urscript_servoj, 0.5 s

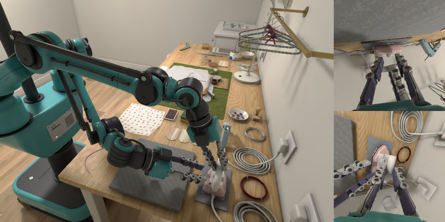R joints -3 60 99 -2 62 95, 882 -150 106, 47 -2 -88, 88 -3 47, 20. L joints -37 70 120 -64 59 77, 829 -167 64, 87 32 -37, -35 94 0, 36. Torso joints 12. Camera 830 -562 579, -23 77 -59, 95 31 4
servoj([-0.0466, 1.0480, 1.7243, -0.0436, 1.0813, 1.6623]) # right
rq_move(211) # right
servoj([-0.6386, 1.2270, 2.1013, -1.1251, 1.0380, 1.3387]) # left
rq_move(175) # left
set_torso([0.012])

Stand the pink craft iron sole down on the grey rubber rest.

servoj([-0.0474, 1.0491, 1.7253, -0.0455, 1.0820, 1.6591]) # right
rq_move(255) # right
servoj([-0.5941, 1.3029, 2.0189, -1.1129, 0.9981, 1.3159]) # left
